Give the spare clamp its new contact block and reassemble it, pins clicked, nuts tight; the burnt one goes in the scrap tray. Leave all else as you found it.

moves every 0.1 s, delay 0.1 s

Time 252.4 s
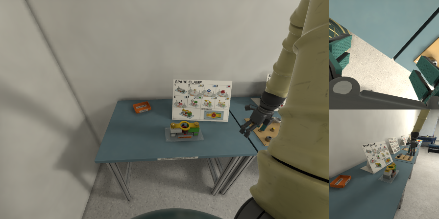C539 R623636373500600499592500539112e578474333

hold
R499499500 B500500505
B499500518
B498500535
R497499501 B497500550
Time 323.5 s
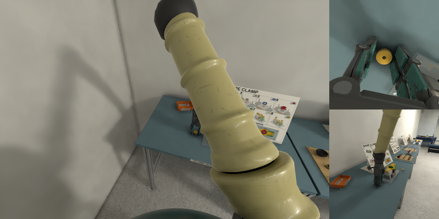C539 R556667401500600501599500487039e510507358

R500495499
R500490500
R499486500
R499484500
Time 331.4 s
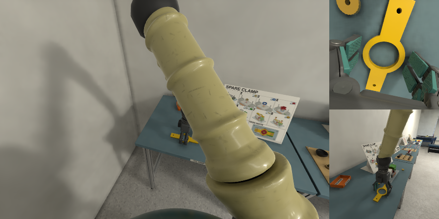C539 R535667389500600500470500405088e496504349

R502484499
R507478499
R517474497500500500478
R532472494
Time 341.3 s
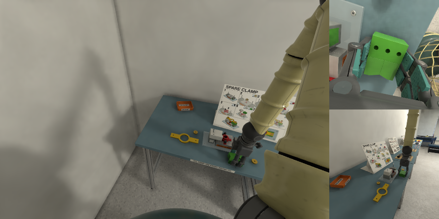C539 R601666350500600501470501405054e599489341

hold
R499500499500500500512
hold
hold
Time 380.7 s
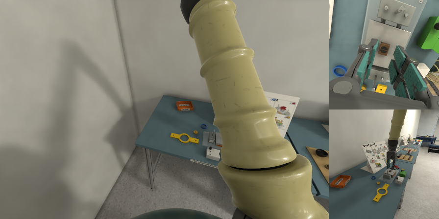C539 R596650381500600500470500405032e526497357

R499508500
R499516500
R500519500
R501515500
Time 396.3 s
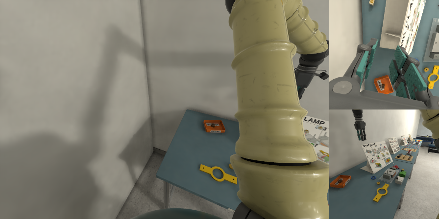C539 R667593390509599493440500420035e557491355

R550506484504502503500
R549507483503502503500
R546508483503501503500
R542508485502501502500
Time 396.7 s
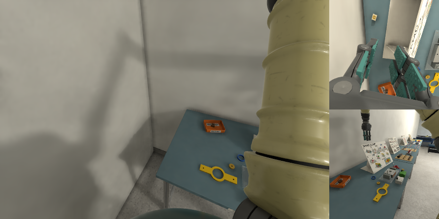C539 R689596383503600497437499422035e581492351

R530505489502501501500
R517503493
R505500496
R498497498
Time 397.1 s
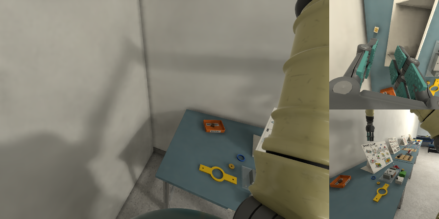C539 R702600378499600500437499423035e594495347

hold
hold
R494500497e510512506
R494507498
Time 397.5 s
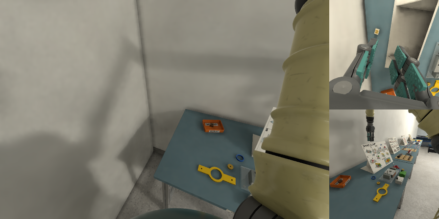C539 R699600376500600500437500423035e587493345

R495519500
R498530501501501499500
R501539502
R502543503501501500500
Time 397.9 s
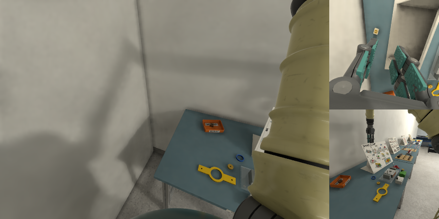C539 R699607377501600500436501423035e589495347

R503545504501501500500
R504546505501501499500
R505547505501501499500
R505546505501501499500e519527509
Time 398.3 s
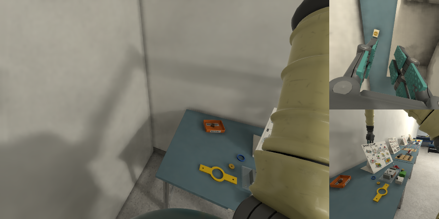C539 R702624380502600501435502424035e601504353

R505542504501501499500e515523508
R503536504e513519505
R500523503502500499500e509512502
R498512500
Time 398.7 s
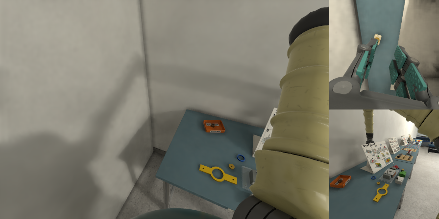C539 R704643381502600502434503425035e607514355

R495501499
hold
hold
hold
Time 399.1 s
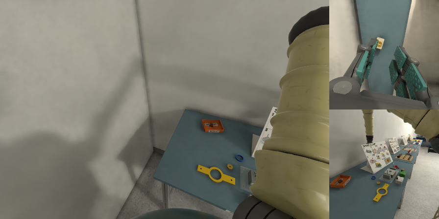C539 R699648380503600503434504425035e599513353

R492496498
R494500500
R496507502
R499512505500500500500
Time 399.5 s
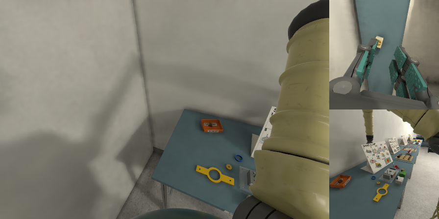C539 R696648378503600503434505425035e594510351

R501517505
R502520505
R502521505
R502522504501501500500
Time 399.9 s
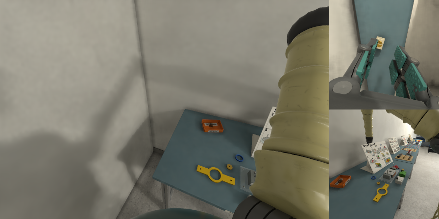C539 R698653381503600503434505425035e600515353

R502520503
R501518502
R500514501
R500509501
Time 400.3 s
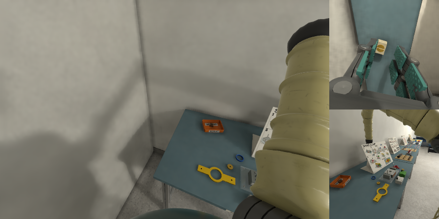C539 R700661383503600504433505426035e606521355

hold
hold
R498500500
hold
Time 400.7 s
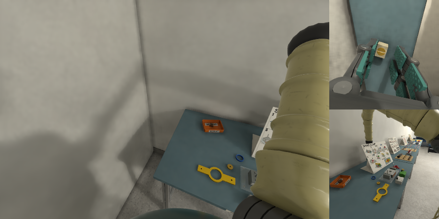C539 R701663383503600504433505426035e607523355

hold
hold
R496499499
hold
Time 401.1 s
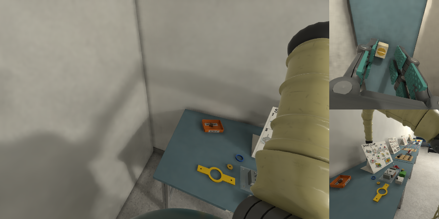C539 R700664383503600504433505426035e606522355

R496500500
R497500500
hold
hold
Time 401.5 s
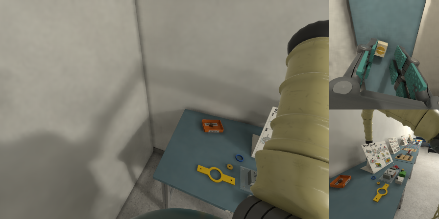C539 R699663382503600504433505426035e605521355

R502501501
R505501501
R505503501
R502505501
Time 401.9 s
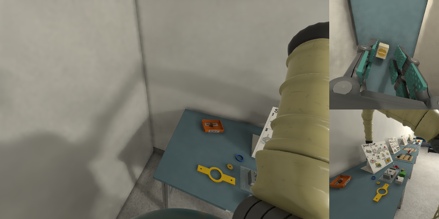C539 R701663383504600504433505426035e606522355

R500505500
R499504500
hold
hold
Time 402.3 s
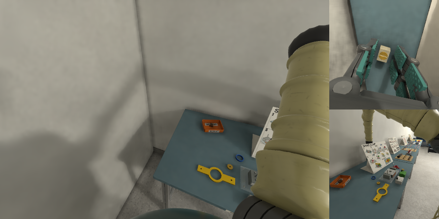C539 R702665383503600504433505426035e608524355

R498500500500500499480
hold
hold
hold
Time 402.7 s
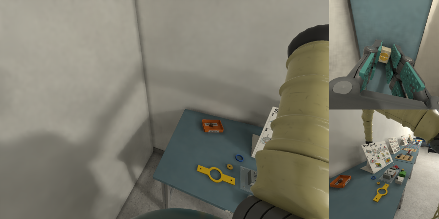C539 R702665383504600504433506426020e606524355

hold
R497500500500500500492
hold
R498500500
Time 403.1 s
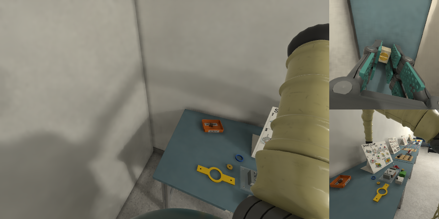C539 R701665383504600504433506426020e606523355

hold
R498500500
hold
hold
R498501501
hold
R498501500
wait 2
R498497500
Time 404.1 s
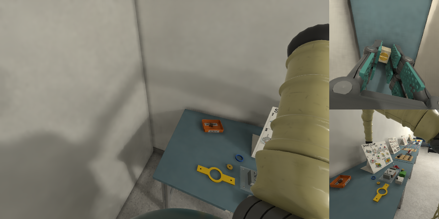C539 R701665383504600504433506426020e606524355

R498492500
R497485499
R496478498
R495472497
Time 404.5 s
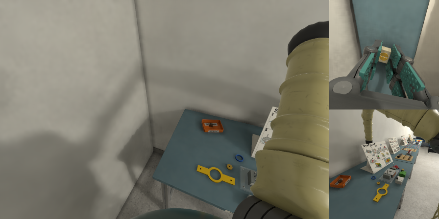C539 R701662382504600504433506426020e604521354

R494468497499500501500
R494465496
R494464497499500501500
R495464497499500501500
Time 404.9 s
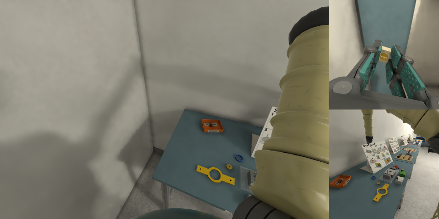C539 R699649381503600503433505426020e598513352

R495463496498500501500e508513504
R495462497498500502500e508512504
R496462498
R497462498498500501500
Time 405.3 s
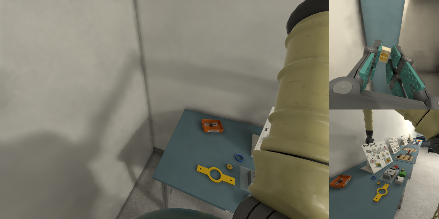C539 R698632379502600502433503426020e592505351

R498462497
R498460499499500501500
R498459499
R496458496
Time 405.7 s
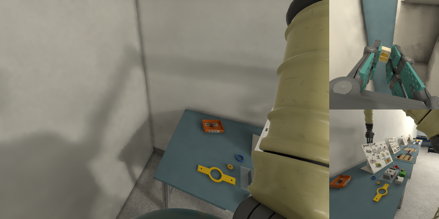C539 R699614379501600500432501426020e589499349

R493458492
R486460486e496492494
R479462480499498500500e489488493
R472469475499496500500e484483490
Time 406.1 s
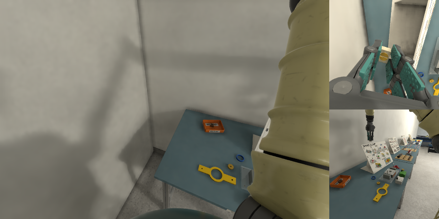C539 R697596376501600500432501426020e584491346

R467477470499495501500e482481487
R464487466500493501500e482480485
R463495465500492501500
R464504466499491501500
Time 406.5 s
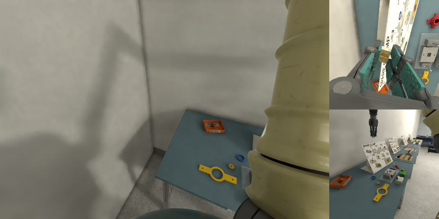C539 R685584364501600501438501421020e574480340

R465511467498490501500
R467519468499491501500
R465522468499492501500
R463522468499492500500
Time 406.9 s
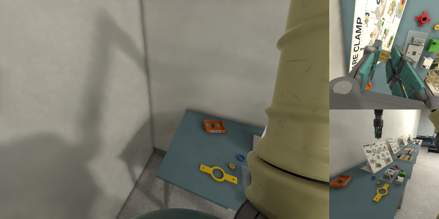C539 R671588351500600500449501414020e567471332

R463524469500493500500e489490486
R465529472500495500500
R470533474500496500500
R476533479499497500500
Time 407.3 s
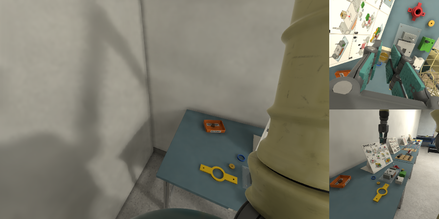C539 R656599338501600501458501409020e564466326

R479529482
R484520488500499500500
R490512493
R496506496
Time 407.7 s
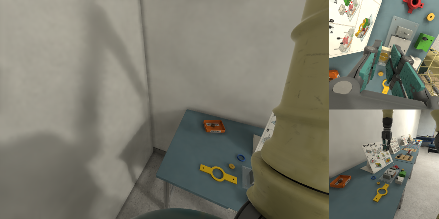C539 R647611330501600500461500408020e566465322

hold
hold
hold
hold
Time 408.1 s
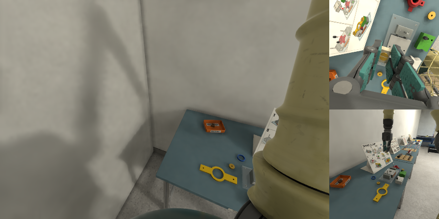C539 R646613329501600500461500408020e567465322

hold
R501499500
R502499500
hold
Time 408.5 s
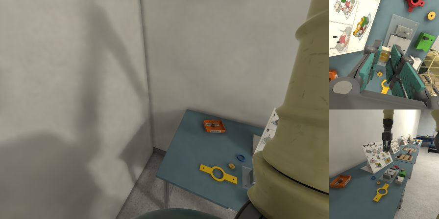C539 R646613329501600500461500408020e567465322

hold
hold
hold
R499499500
R499499501 B499500500
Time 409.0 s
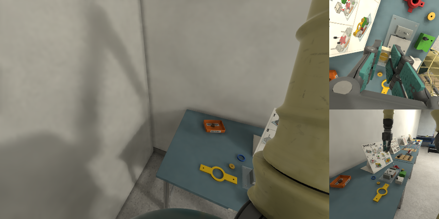C539 R647613329501600500461500408020e567465322

R498499503 B498500499
R497500504 B496500499
R498500504 B495500499
R498499504 B495500499
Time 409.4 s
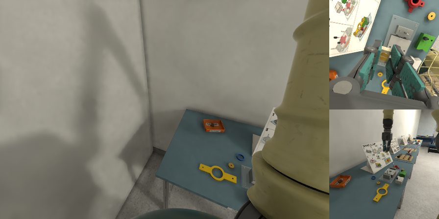C539 R646613331501600500461500408020e566465323

R496499506 B494500498
R495500508 B492500498
R495500509 B491500498
R494499510 B490500498
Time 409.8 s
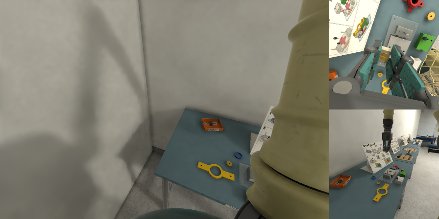C539 R645613334501600500461500408020e565466324

R494499512500499500500 B489500497
R493499513 B489500497
R493500513 B488500497
R492500514 B487500497
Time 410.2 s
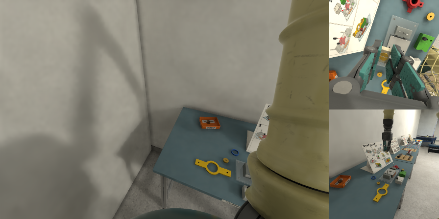C539 R642613339501600500462500407020e561467327

R492499515501499501500 B486500496
R491499516 B486500496
R491500516 B485500496
R490500517500499500500 B484500496
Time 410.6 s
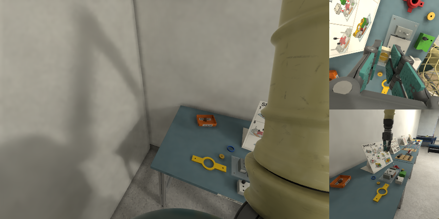C539 R639613346500600500463500407020e558468329

R490499518 B484500496
R490499518 B484500496
R489499519500499500500 B483500496
R489500519e485506509 B483500496
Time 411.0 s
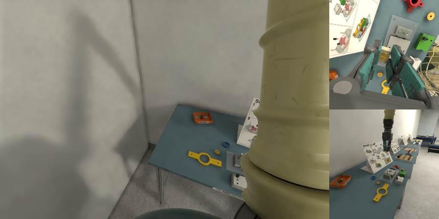C539 R635613354500600500464500407020e553469332

R489500519 B483500495
R489499519501499500500 B483500495
R489499519 B482500496
R488500519500499500500 B482500496
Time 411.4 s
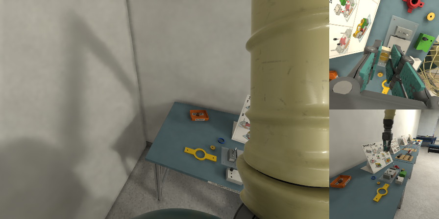C539 R630613362500600500465500406020e547472335

R488500519 B483500495
R488499520500499500500 B483500495
R488499519 B483500496
R488499518501499500500 B483500496
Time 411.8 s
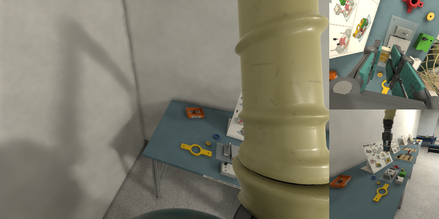C539 R625613370501600500466500406020e542474337

R488500518 B484500496
R489500517500499500500 B484500496
R490500517 B485500496
R490499516 B486500496
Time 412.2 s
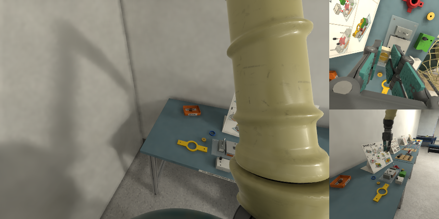C539 R620613378501600500468500405020e538476339

R490499515501499500500 B486500497
R490500514 B486500497
R490499514e491506506 B487500497
R491499513500499501500e491506506 B488500497
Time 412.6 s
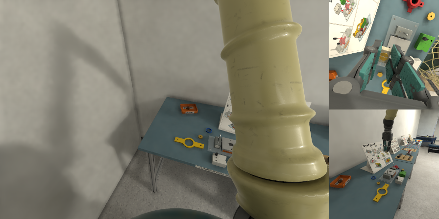C539 R616613385501600500468501405020e534478341

R492500512e494505504 B489500497
R493500511e495504502 B490500497
R493499510e495503502 B491500498
R493499509e495502502 B492500498
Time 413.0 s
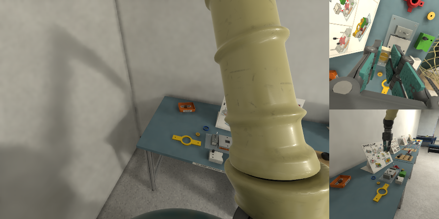C539 R613613390500600500469500405020e531480343

R493500508500499500500e496502502 B493500498
R494500507e497502501 B494500499
R496500506e497502501 B495500499
R497499505e497501501 B496500499
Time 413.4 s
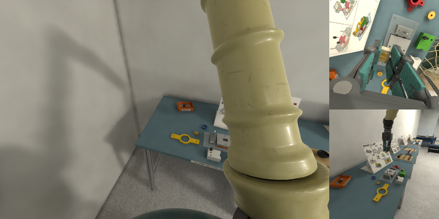C539 R610613393500600500470500405020e529481343

R497499503e498501500
R497500502e498500500 B498500500
Re499500500
hold
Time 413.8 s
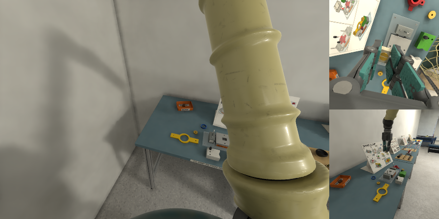C539 R609613395500600500470500405020e529482343

hold
hold
R498503498
R495507495
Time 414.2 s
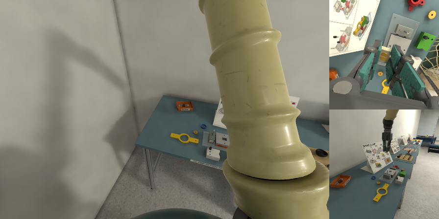C539 R609613395500600500470500405020e529482343

R491513491
R488520488501500500500
R485528485
R483533483
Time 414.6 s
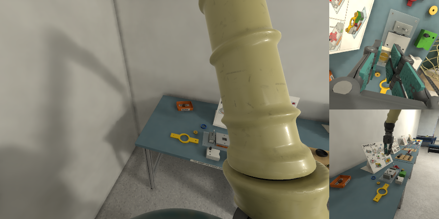C539 R605620391500600501470501405020e529482344

R483536483501500499500
R483537484e508506508
R485538486501500500500e514508511
R488539489502501500500
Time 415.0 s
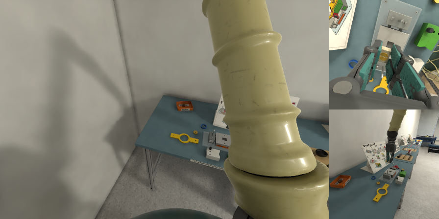C539 R598636384501600502470502405020e531484346

R492535493
R496529495
R497519497501500500500
R498511499
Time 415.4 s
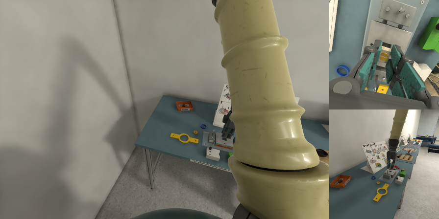C539 R595651381501600503469503405020e541488351

R499505499
hold
hold
R500499500
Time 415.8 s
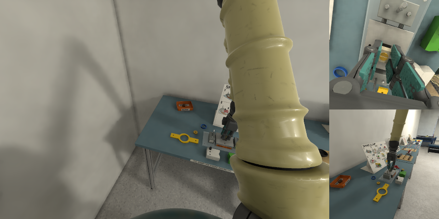C539 R595653381501600504469504405020e545489353

hold
R501499499500499500500
R502500499
R502502499500499500500
R500504500
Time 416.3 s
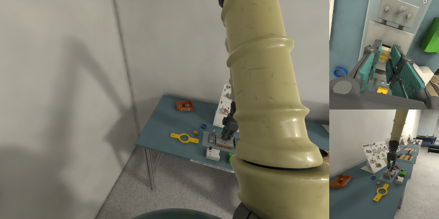C539 R596653381501600504470504405020e546488353

R499504500
R499503500
hold
R500501499
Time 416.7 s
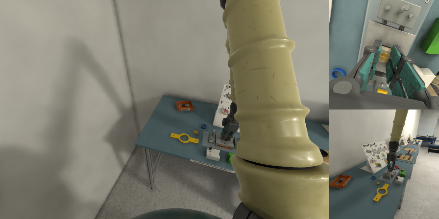C539 R596655381501600504471504404020e548489353

hold
R500501500
R500501500
R500502500
